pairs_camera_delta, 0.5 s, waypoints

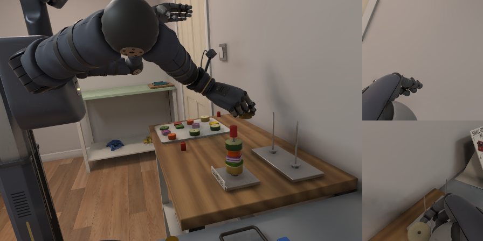R 200 -29 725, 58 57 58, 63 14 -76, 23, tips 15 20 124, 15 71 125, 6 44 64, -10 41 57, -22 41 52. L 6 -419 905, 88 33 -33, -47 60 -64, 96, tips 15 12 123, 21 -106 124, 4 -106 125, -13 -107 122, -28 -104 102. Camera 324, -9 -96 -28

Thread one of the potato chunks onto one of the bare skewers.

R: position x=+58 y=-24 z=-61 rotation rx=+0.0 ry=+0.1 rz=-0.1 grip=-15 thumb thumb_x=+1 thumb_y=+12 thumb_z=-2 index index_x=+1 index_y=-11 index_z=-2 middle middle_x=+0 middle_y=+1 middle_z=-1 ring ring_x=-1 ring_y=+2 ring_z=-2 little little_x=+0 little_y=+0 little_z=+0 | L: position x=+0 y=+0 z=+0 rotation rx=+0.0 ry=+0.0 rz=+0.0
